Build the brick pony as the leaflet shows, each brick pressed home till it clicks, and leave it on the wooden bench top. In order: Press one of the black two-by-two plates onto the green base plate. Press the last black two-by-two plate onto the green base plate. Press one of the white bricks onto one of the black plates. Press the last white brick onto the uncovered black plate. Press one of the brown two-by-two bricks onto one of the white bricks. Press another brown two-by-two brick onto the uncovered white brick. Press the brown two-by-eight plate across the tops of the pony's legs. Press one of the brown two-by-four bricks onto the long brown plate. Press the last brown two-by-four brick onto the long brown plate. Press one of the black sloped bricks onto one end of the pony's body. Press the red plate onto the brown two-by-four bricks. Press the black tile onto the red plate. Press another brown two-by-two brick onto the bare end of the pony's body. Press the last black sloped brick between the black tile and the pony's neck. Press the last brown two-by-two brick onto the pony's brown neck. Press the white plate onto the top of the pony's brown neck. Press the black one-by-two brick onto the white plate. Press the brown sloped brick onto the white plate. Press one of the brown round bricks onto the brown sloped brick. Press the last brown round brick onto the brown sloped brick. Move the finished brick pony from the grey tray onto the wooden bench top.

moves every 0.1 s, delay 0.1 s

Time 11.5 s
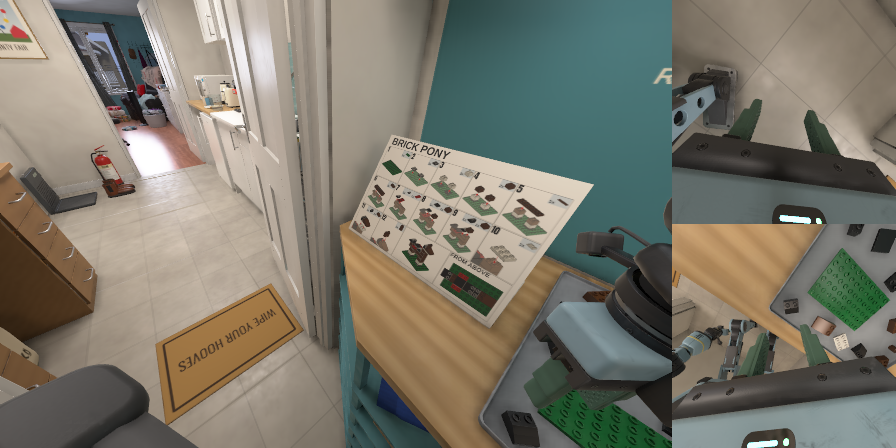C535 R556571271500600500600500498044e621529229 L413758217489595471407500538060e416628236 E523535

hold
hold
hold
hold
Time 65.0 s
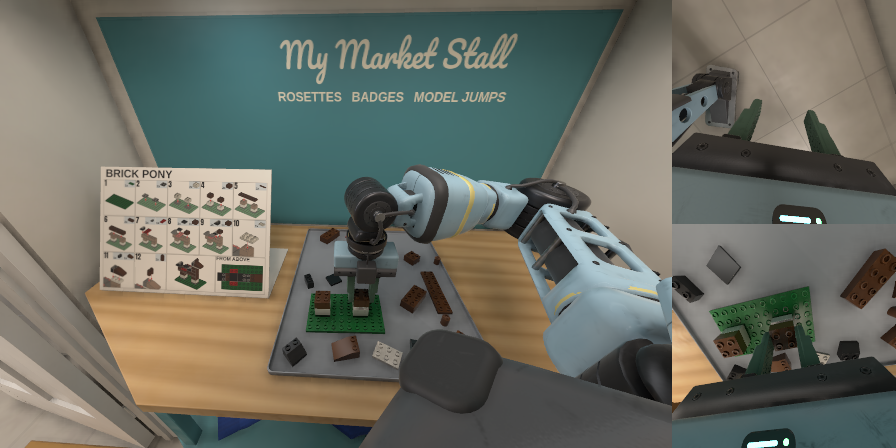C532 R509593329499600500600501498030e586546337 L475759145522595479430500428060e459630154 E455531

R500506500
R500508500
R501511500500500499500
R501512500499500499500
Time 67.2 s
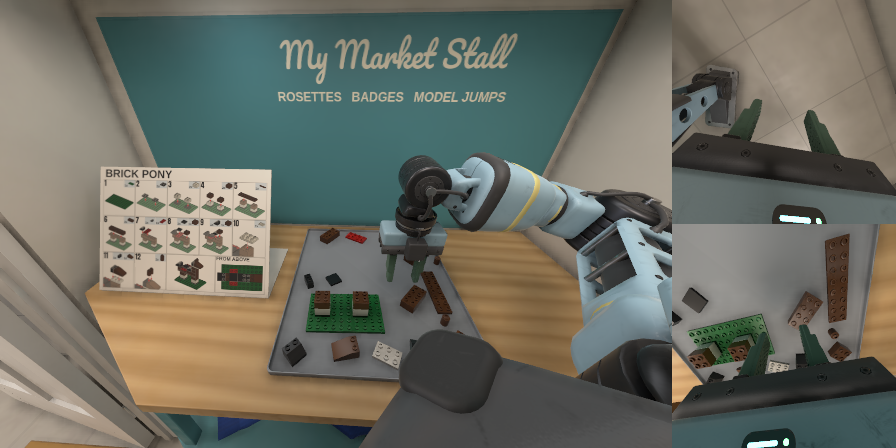C532 R535587337499600500600501499042e607547324 L475759145522595479430500428060e459630154 E455531

R551514517500500499500e530508464
R540512513500500499500e520506473
R524512507
R510512503500500499500
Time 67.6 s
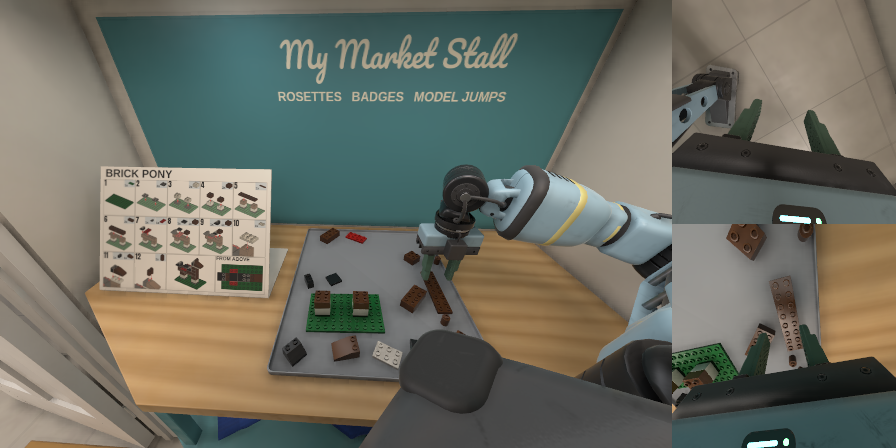C532 R555593344499600500600501498042e621549308 L475759145522595479430500429060e459630154 E455531

R502508501
hold
hold
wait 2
R499508500500500500503
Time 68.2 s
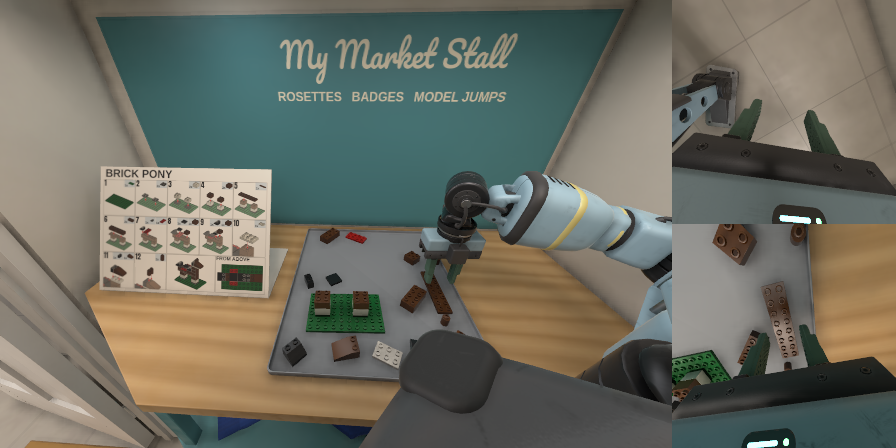C532 R556596345500600500600500498042e622549306 L475759145522595479430500428060e459630154 E455531

R498516500
R499518499
R500516500
R500512500
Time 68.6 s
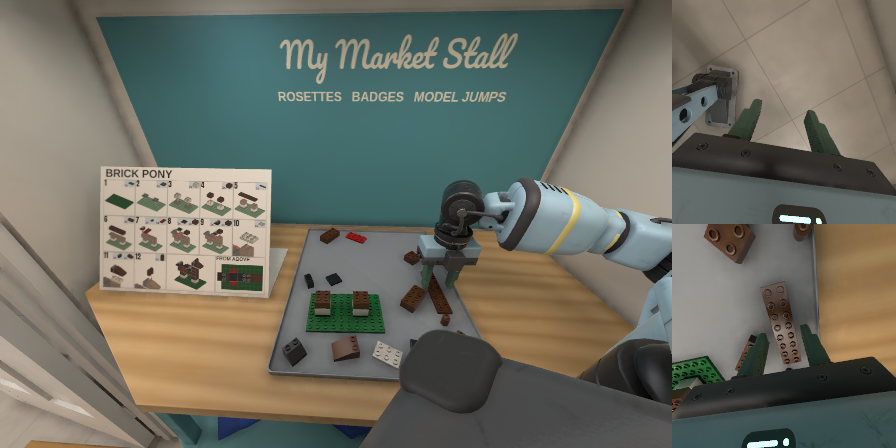C532 R555601345500600500600500498045e622549306 L475759145522595479430500428060e459630154 E455531

R500507500
R500503500
hold
hold
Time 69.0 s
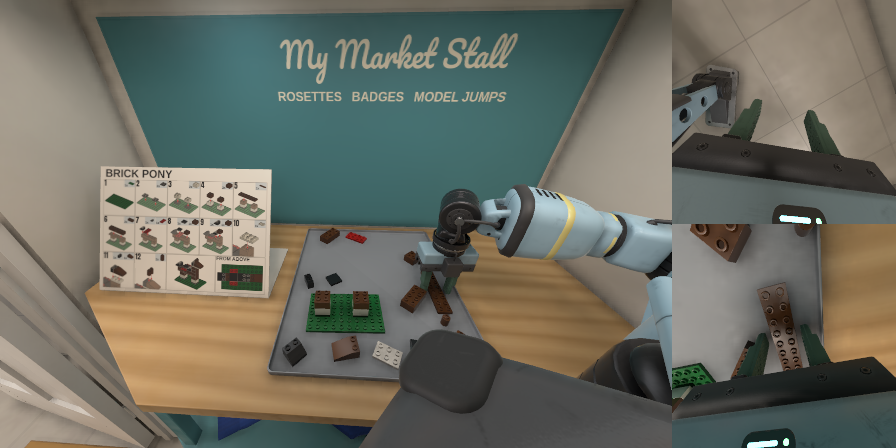C532 R555604345500600500600500498045e622549306 L475759145522595479430500428060e459630154 E455531

R500500500500500500460
R500500500500500500460
R500500500500500500461
hold
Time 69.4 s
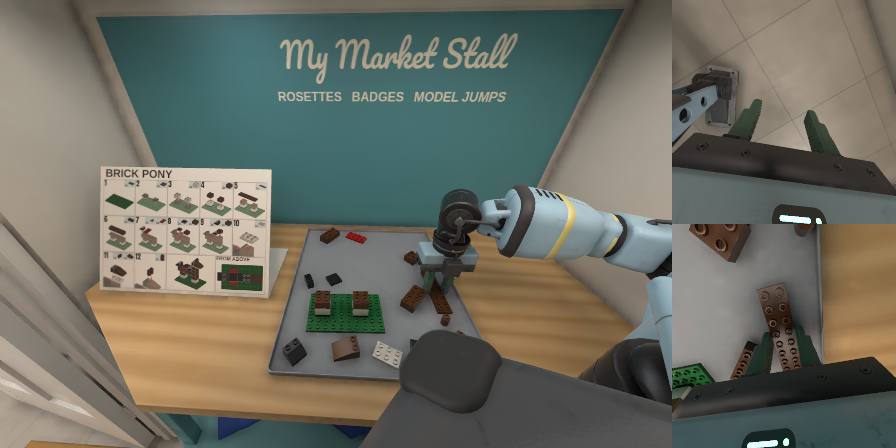C532 R555604345500600500600500498031e622549306 L475759145522595479430500428060e459630154 E455531

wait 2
R498488499500501500500
R494475498500504500500
R481464496500514500500
R467460493500525500500
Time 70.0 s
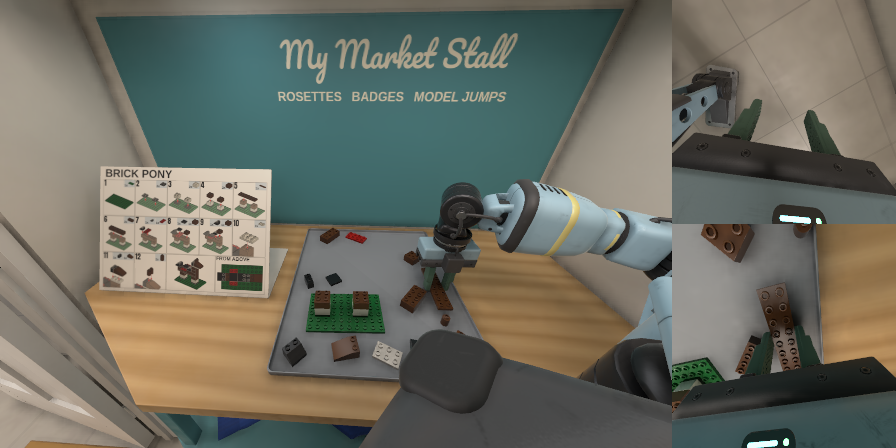C532 R554599344500600500600500496031e622548307 L475759145522595479430500428060e459630154 E455531

R457467490500532500500
R452478488500536501500
R450486487500538501500
R450491487500540501500
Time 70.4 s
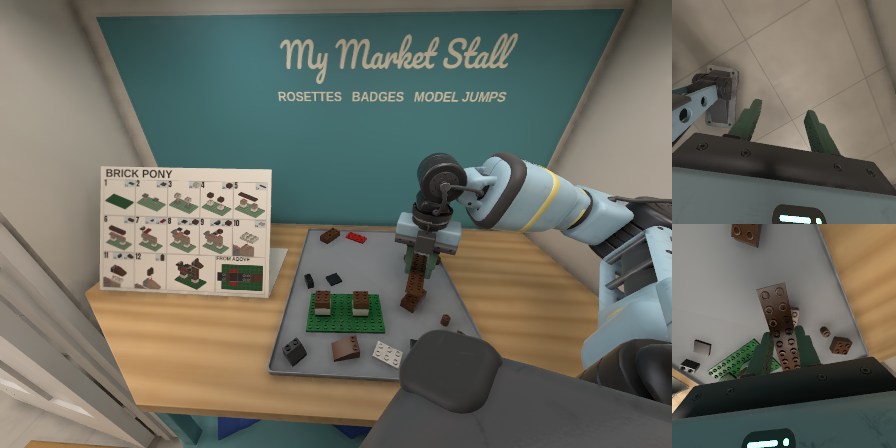C532 R538585340500600500589500454031e611547320 L475759145522595479430500429060e459630154 E455531

R450494487500540500500e456494532
R448496487500541500500e453491530 Le500500500
R446498487500542501500e449490527
R450504487500539501500
